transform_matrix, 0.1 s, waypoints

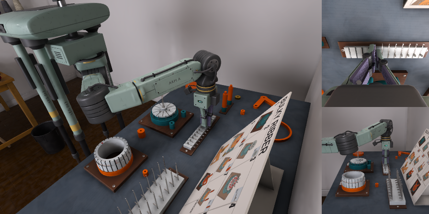R 730 97 37, 0 0 -100, 0 -100 0, 1. Base. Camera 983 -438 516, -55 62 -55, 79 60 -11
matrix: 1.000 -0.005 0.001 0.730 -0.005 -1.000 -0.001 0.097 0.001 0.001 -1.000 0.037; gripper: 0.001
base: 0.000 0.000 0.000

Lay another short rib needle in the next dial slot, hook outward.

matrix: 1.000 -0.004 0.001 0.730 -0.004 -1.000 0.000 0.097 0.001 0.000 -1.000 0.039; gripper: 0.000
base: 0.001 0.000 0.001
